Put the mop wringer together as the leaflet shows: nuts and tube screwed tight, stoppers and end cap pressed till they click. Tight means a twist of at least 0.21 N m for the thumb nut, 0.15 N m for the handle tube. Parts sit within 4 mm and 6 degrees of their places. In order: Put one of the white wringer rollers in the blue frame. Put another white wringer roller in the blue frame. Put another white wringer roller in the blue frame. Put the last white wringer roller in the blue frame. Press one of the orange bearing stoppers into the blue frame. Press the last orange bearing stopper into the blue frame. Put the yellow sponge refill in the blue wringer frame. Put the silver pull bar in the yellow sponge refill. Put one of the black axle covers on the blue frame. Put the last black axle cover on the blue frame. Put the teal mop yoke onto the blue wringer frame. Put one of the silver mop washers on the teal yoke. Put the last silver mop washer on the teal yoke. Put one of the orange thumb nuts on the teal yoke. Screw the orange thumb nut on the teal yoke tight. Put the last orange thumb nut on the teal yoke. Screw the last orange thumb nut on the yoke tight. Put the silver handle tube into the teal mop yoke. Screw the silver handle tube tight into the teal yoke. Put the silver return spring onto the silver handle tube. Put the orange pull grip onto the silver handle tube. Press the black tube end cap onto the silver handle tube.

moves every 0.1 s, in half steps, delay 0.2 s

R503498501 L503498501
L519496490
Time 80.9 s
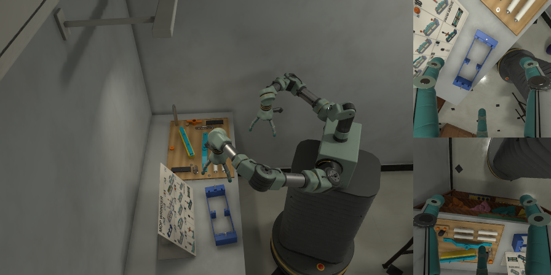C545 R566839607500600500463500407142t500418647i571541647m429541647e608798660 L498827519500600500537500593142t500582647i571459647m429459647e544776465

L543494471
L573490451
L597486433
L616486421
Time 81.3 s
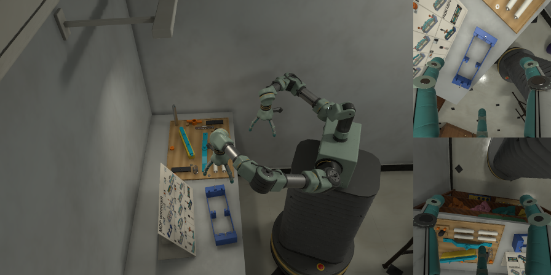C545 R566839608500600500463500407142t500418647i571541647m429541647e608798660 L502826516500600500537500593142t500582647i571459647m429459647e545776463

L627486413
L632486410
L636484408
L634484409
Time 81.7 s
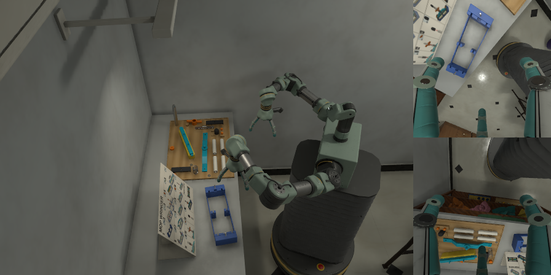C545 R566839607500600500463500407142t500418647i571541647m429541647e608798660 L521824503499600500537500593142t500582647i571459647m429459647e553777444

L633484412
L623486418
L612488426
L595490437
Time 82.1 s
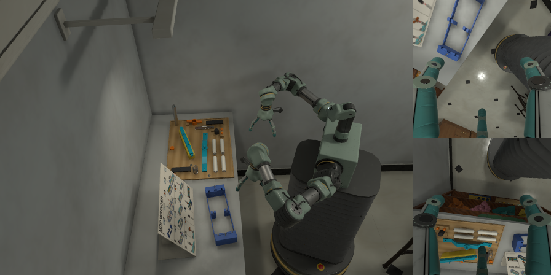C545 R566839607500600500463500407142t500418647i571541647m429541647e608798660 L543822488499600501537500593142t500582647i571459647m429459647e566782426

L579490450
L558492464
hold
hold
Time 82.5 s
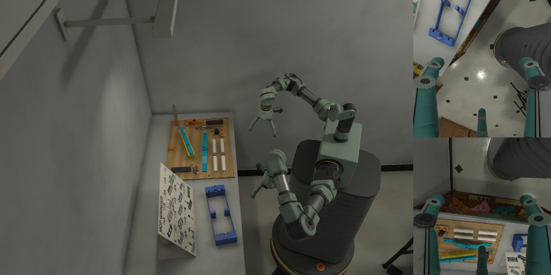C545 R566839607500600500463500407142t500418647i571541647m429541647e608798660 L559821476499600501537500593142t500582647i571459647m429459647e577790414

hold
hold
hold
hold
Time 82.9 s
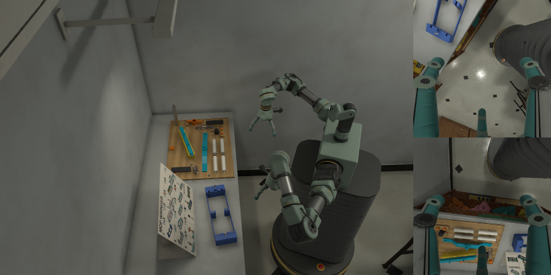C545 R566839607500600500463500407142t500418647i571541647m429541647e608798660 L560821475500600500537500593142t500582647i571459647m429459647e577790414

L506494501
L507492500
hold
hold
hold
